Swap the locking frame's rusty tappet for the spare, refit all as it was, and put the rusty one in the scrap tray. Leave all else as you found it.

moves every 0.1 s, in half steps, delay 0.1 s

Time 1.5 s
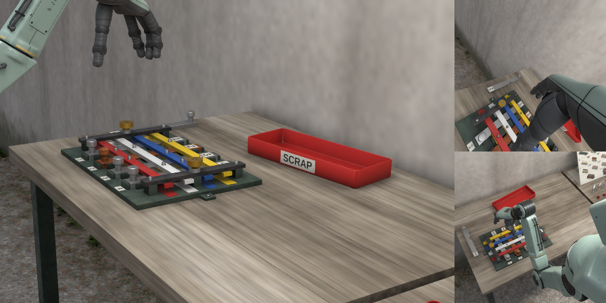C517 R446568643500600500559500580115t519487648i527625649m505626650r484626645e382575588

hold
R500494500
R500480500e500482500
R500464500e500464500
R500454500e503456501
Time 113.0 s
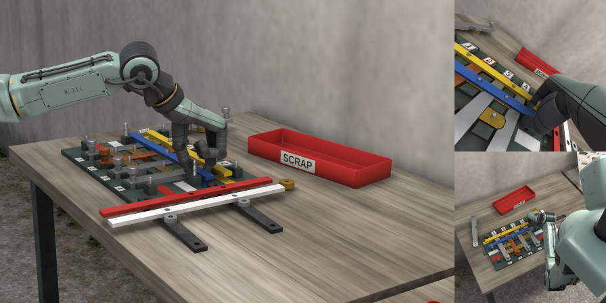C517 R488618606503600502586496551005t520539648i521574650m508552587r487548578e378574576

R500498500t501510498i501490498m500500496r500500496
R500488500t501511497i501489497m500500496r500501497
R498478501t501512496i502488496m500500496r500501497
R501472502t501514496i502487496m500500497r500501497
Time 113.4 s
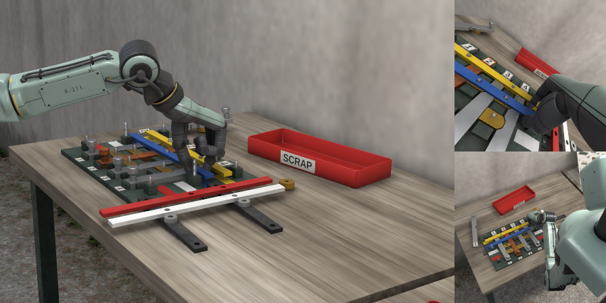C517 R488616606504600502586496551004t520539649i521573650m508553582r487549573e378574576

R498470501
R492480497t501516495i502485495m500501498r500501498
R489496494t501512497i502488497
R493506494t501504499i501496499m500499500r500500501
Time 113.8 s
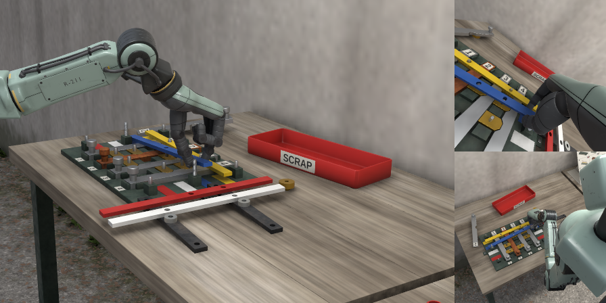C517 R487613605504600502586496551005t520540648i521574650m508553580r487550570e378575576

R497508499t500499500i501500500m500499501
R500506500i500500499
Rt500499500i500501500
Rt500499500
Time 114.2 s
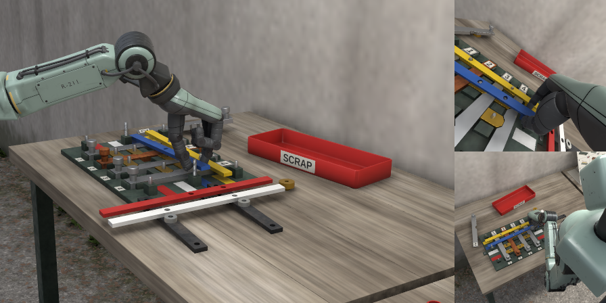C517 R487614605504600503586496551007t520538649i521575650m508552581r487550572e377575575

Rt500497500i499503500
Rt500496500
R500498500m500500502r500499501
R500486500m500501504r500499504
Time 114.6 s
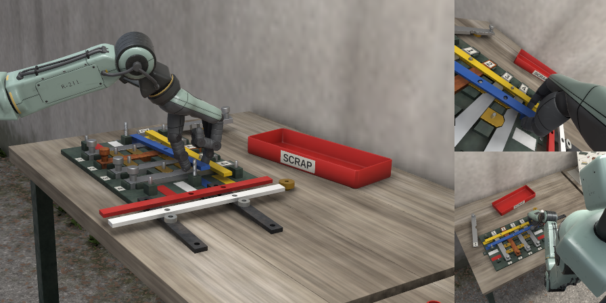C517 R486614605504600502586496551012t520534649i521578650m508552581r487550572e377575575

R500472500i500501500m500501504r500499506
R496468506m499501504r500499505
R492472514500502500500r500500503
R482484531m500500503r500500502
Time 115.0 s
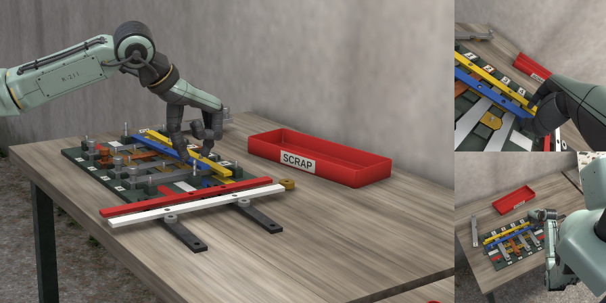C517 R486607606504600503586495550013t520534649i521579650m508553586r487548578e378574576

R470496550500502500500m500500502
R461500569500504500500m500500502
R455500582500504500500m500499502
R453500583500504500500
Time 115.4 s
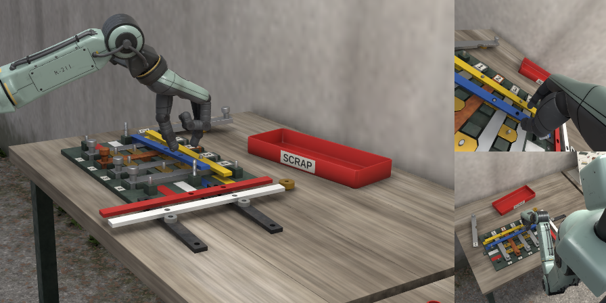C517 R478607621504600502588495548013t520534649i521579650m508553589r487549579e372575578

R455500578
R468502560502502499500
R479508539
R488518520
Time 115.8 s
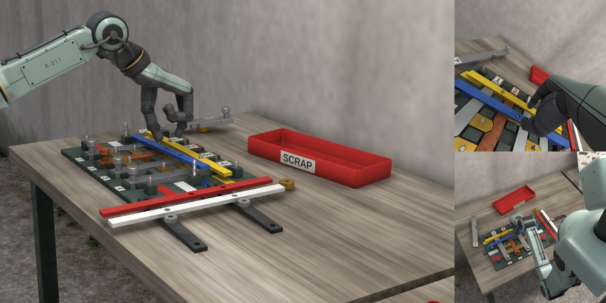C517 R470608634505600502588495546013t520534649i521579650m508552590r487549579e369576579

R496526506
R500520500
R500508500
hold
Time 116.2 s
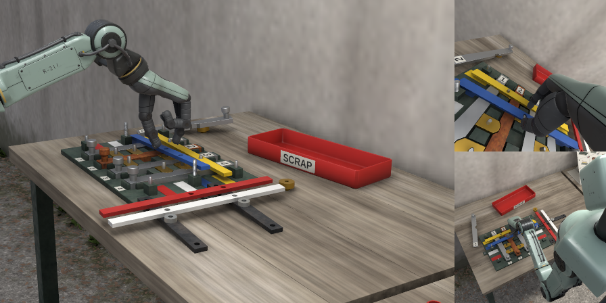C517 R470611635504600502588495546013t520534649i521579650m508552590r487549579e368576579

hold
hold
R501508497
R501518497t500502500i500499500
R499522498498498501500t499505500i500496500
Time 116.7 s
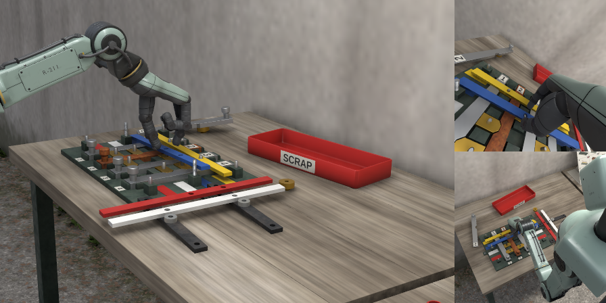C517 R470613635504600502588495547013t520534649i521579650m508552590r487549579e367576579

R499518498
R500510500500498500500t500505500i500495500
Rt500499500i500495500
Rt500503499i500498499
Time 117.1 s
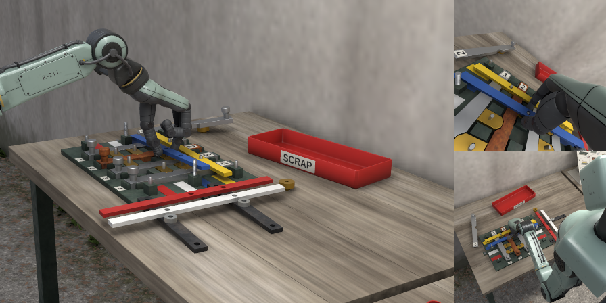C517 R469616634504600502588496548007t519537649i521574650m508552590r487549579e367576578

Rt502513496i502490496m500500497r500500498
Rt502522493i503482493m500499496r500500496
R500486500t503525491i504478492m500500496
R500468500m500500496r500500496
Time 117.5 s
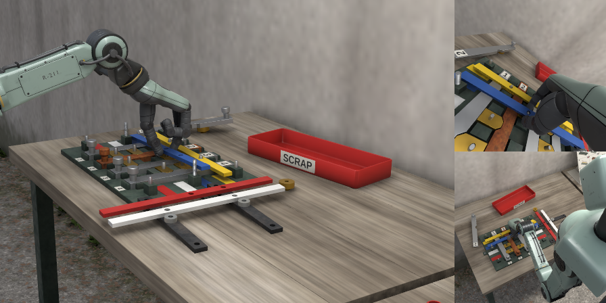C517 R469615634504600502588496548004t519539648i521572649m508552586r487549576e367576578

R501448502m500500496r500500497
R499436498i503478491m500500496r500500497
R503450490500504500500m500500496r500501497
R507474480501512502500
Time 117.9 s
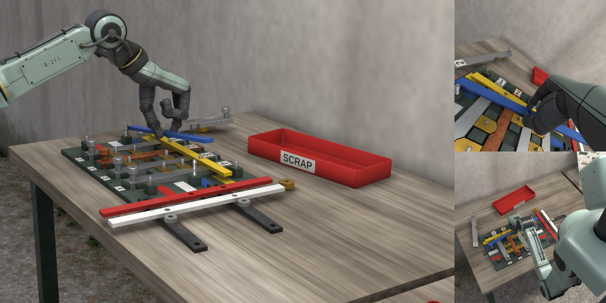C517 R470604634504600502588495547003t519540648i521573649m508552581r487549572e369576579

R512490465503520501500m500500496r500501497
R517494450504528499500
R519496439504534499500m500501498r500501497
R521498434502536499500
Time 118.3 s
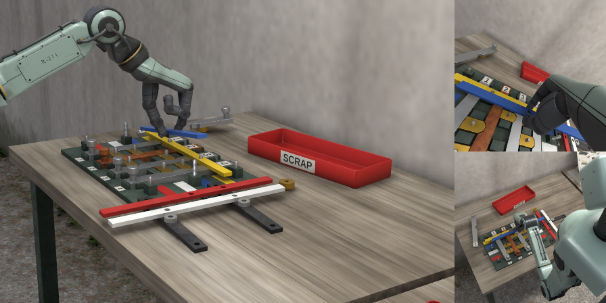C517 R473603624505600504596495528004t519540648i521573649m508553577r487550569e368576578

R523498433502536499500m500501499r499502499
R524498435503536501500
R522498435503536501500
R522496435502538499500
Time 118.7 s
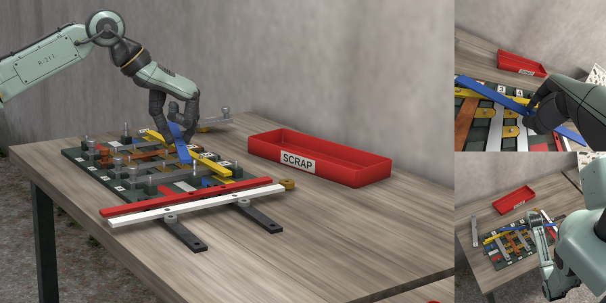C517 R479604609505600505600495500004t519540648i521573649m508554576r486552568e368576577

R521496434502538499500
R522496435503536501500
R524498435503536501500
R524498435503536501500
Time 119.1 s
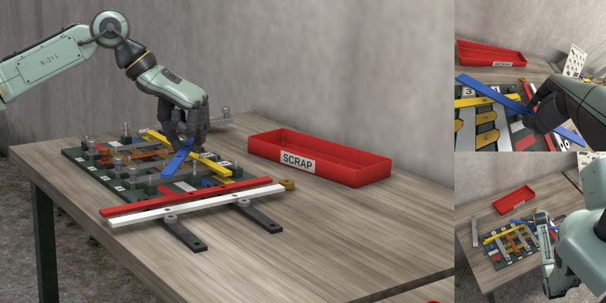C517 R484603594506600506596496472004t519540648i521573649m508554576r486552568e371576577

R521496434503538503500
R521496434503536501500
R524496435503536501500
R524496435503536503500
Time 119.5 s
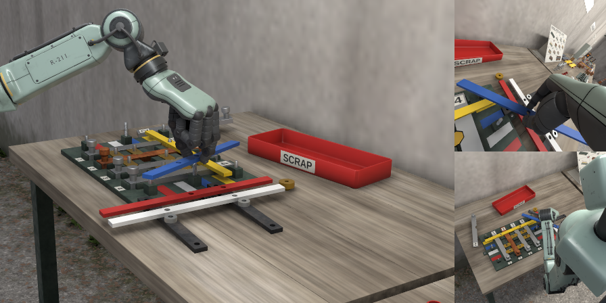C517 R489603580506599508584499446004t519540648i521573649m508554576r486552568e377575576

R521496434503536503500
R522498435503536503500
R522496435503536503500
R522498435503536503500
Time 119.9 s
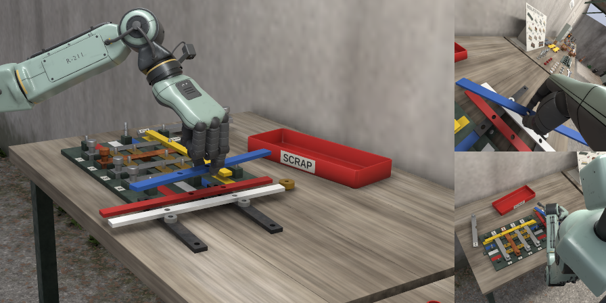C517 R494604565506599510566503425004t519540648i521573649m508554576r486552568e385573575

R519516445503532503500t505523492
R515536457501524502500
R509558473500514500500
R504572488500508500500t503518494i503483494
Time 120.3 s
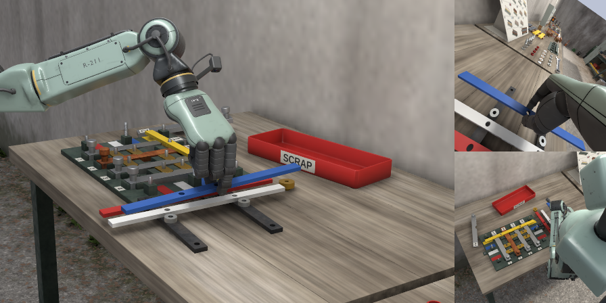C517 R498612555506599511550506414004t520540648i521573649m508554576r486552568e391571573

R499560496t500506498i501494498
R498534501t499500500i500501500
R499512503t499499500
hold
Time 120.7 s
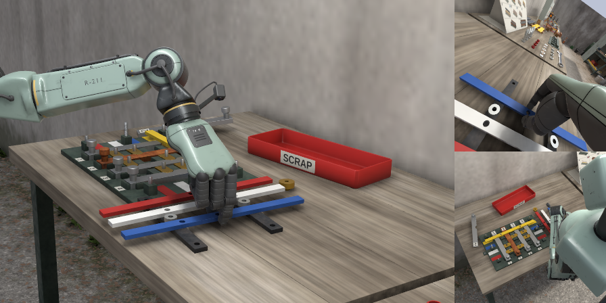C517 R498621554506599511549506413007t520538648i521575650m508554576r486552568e390571573

Rt500499500i500500499
Rt500497500i500502500
R498498501
R498482501
R498464501t500501500i500499500m500500502r500499502
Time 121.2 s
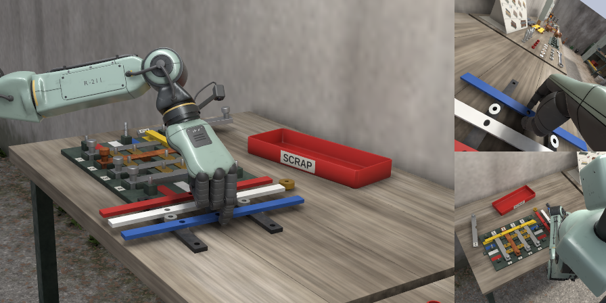C517 R498620555506599511549506413011t519535648i521577650m508554576r486552568e390571573

R500446504500496500500t500501500m500499503r500499503
R500442511500490500500t500500501m500500503r500498506
R500458522499482498500t500499500i499500500m500499508r500499506
R500482532499474498500m500500506r501499506
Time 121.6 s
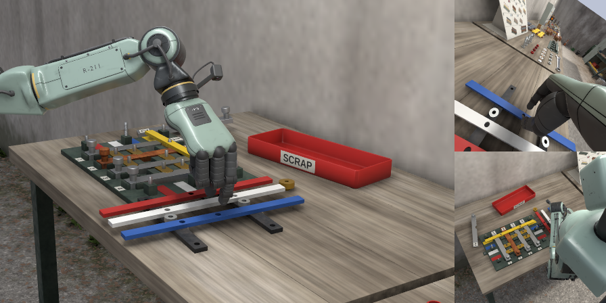C517 R498609556507599511554505416010t519536649i521576650m508553579r486550573e390571574

R501496540499468498500i500501500r501499505
R501498545499466498500m500500503r500499504
R498500544499464496500
R500500543499464496500m499500503
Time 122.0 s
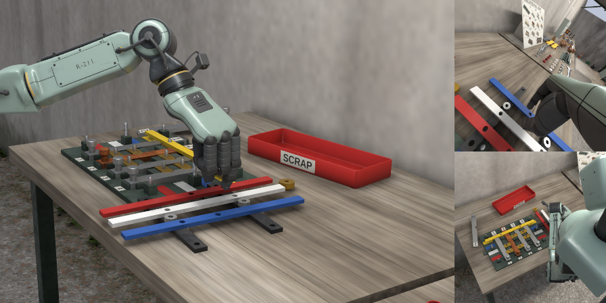C517 R498608566506599511573504431011t519535648i521577650m508552586r486549579e386573574

R501500545499464496500m499500503
R501500545499464496500
R499500546499464498500
R499500546499464498500
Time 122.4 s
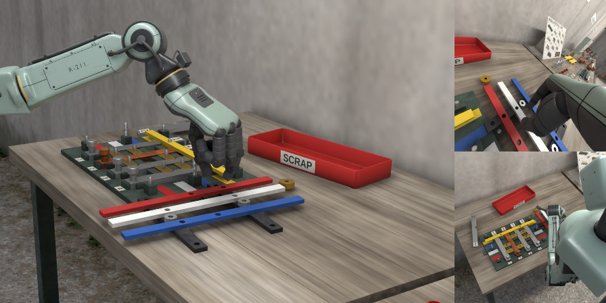C517 R498608575505599511589500454010t519535648i521578650m508552589r486549579e383573575

R501500545497464497500
R501500545497464497500
R499500546499464496500
R499500546499464496500
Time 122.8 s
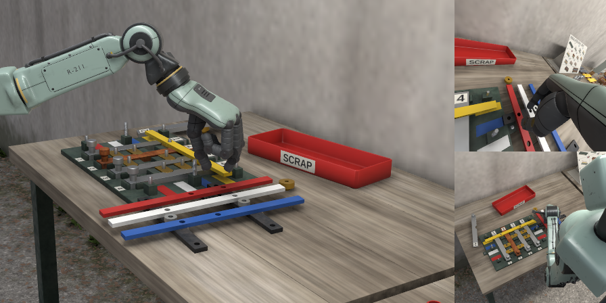C517 R497608586504600509598498481010t519535648i521578650m508552589r486549579e382574575

R501500545497464497500
R501500545497464497500
R501500545497464499500
R501500545496464500500
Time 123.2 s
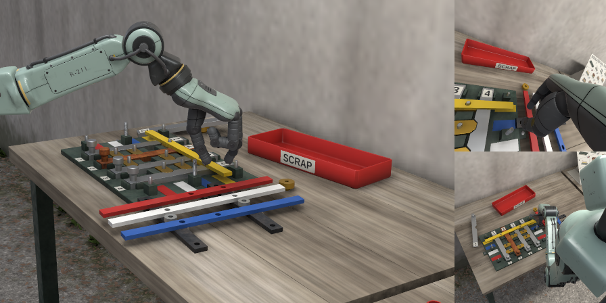C517 R497608594504600507600496506010t519535648i521578650m508552589r486549579e382573576

R501500545495464498500
R499500546497466497500
R498502544497468499500
R498504539496468500500
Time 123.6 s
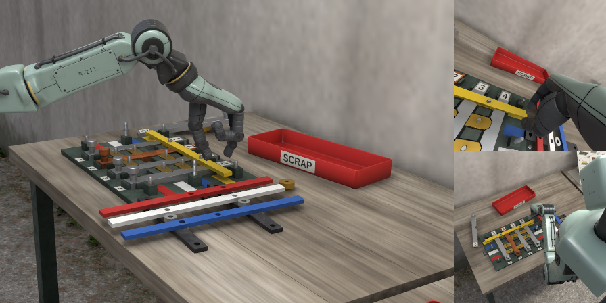C517 R497608606504600504593495536010t519535648i521578650m508552589r486549579e386572577

R501514530497476499500
R501522519499484498500
R499518509
hold
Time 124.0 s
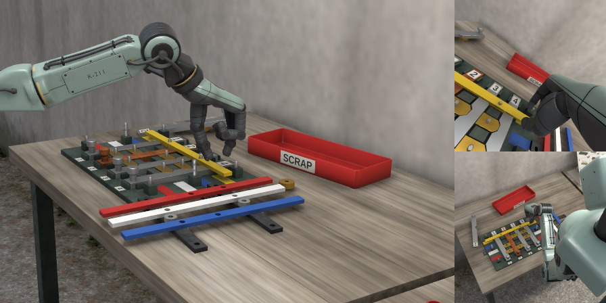C517 R497611611504600502586495551010t519535648i521578650m508552589r486549579e388572578

R500500500500500500500
hold
R500500500
hold
hold
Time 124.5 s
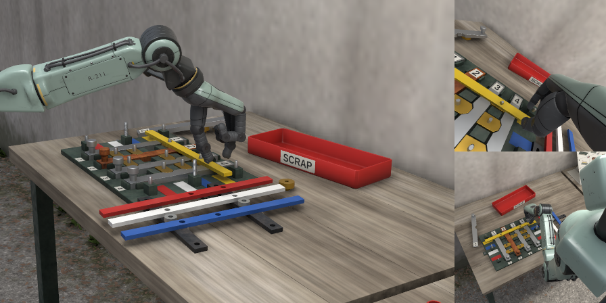C517 R497612612504600502586495551010t519535648i521578650m508552589r486549579e388572578

R500512500
R500526500t500501500
R499532498t500504500i500496500
R502530499
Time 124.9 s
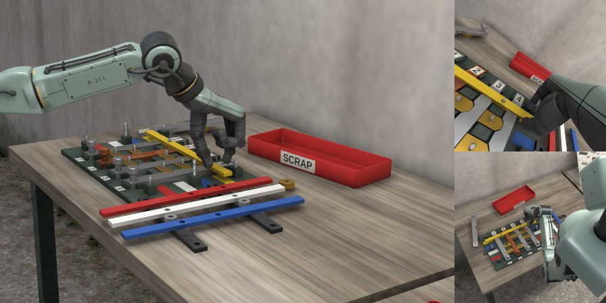C517 R497615612504600502586495551010t519536648i521577650m508552589r486549579e388572578

R500518500t500504500i500496500
Rt500499500i499500500
Rt501507498i501493498m500500499r500500499
Rt501514495i502486495m500500496r500500496
R500498500t502519494i503481493
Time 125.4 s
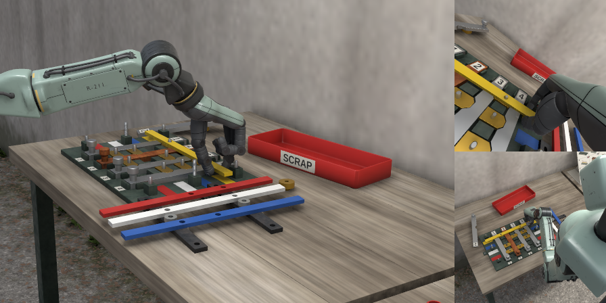C517 R497618612504600502586495551005t519539648i521574650m508552589r486549579e387572578

R500488500m500500496r500500497
R500476500m500500496r500500497
R500470500r500500497
R501472502m500500496r500501497
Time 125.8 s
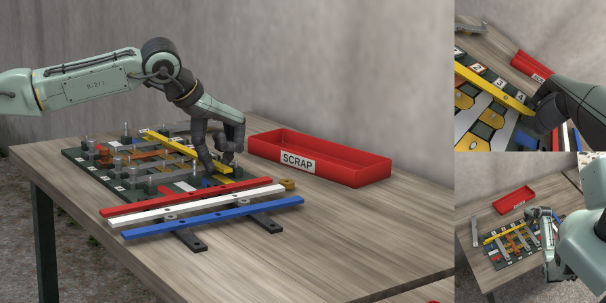C517 R497615612504600502586495551004t519540648i521573649m508553583r486549574e388572578

R507482506m500500496r500501497
R512494508t501514496i502487496m500500498r500500498
R509504505t501505499i501495499m500500501r500499501
R503508501t501500500i500501500m500500503
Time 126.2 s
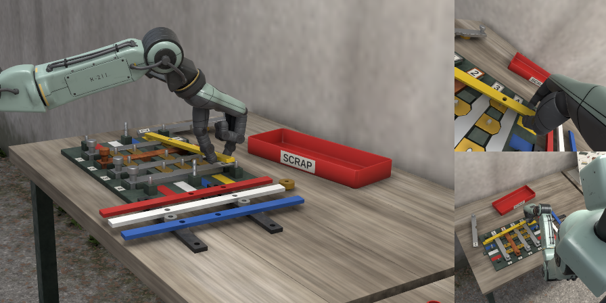C517 R499613613504600502586495551004t519540648i521573649m508553579r486550571e389571578

Rt501499500
hold
Rt500499500i500500499
Rt500498500i500501500
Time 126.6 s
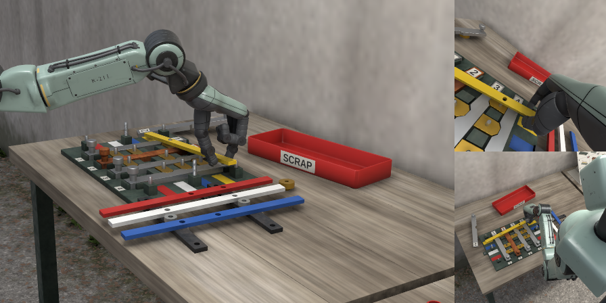C517 R499614613504600502586495551007t519538648i521575650m508553582r486549572e389571579

R500498500
R500484500i499501500
R498470501t500499500m500500501r500500502
R496468506t500499500m500500502r500500503
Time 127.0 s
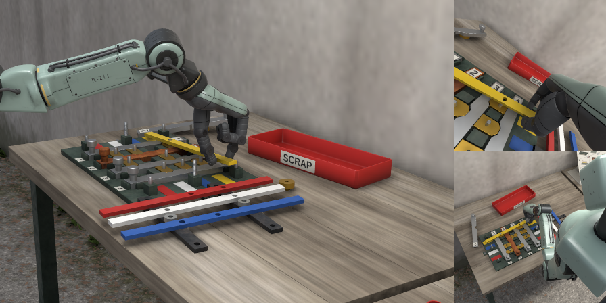C517 R499611613504600502586495551009t519536648i521576649m508553582r486549572e390571579

R491474514t500498500i500501500m500499504r500500504
R478486532i500502500m500499504r500500504
R465496553500498500500m500500503r500500504
R452500568500496500500m500500503
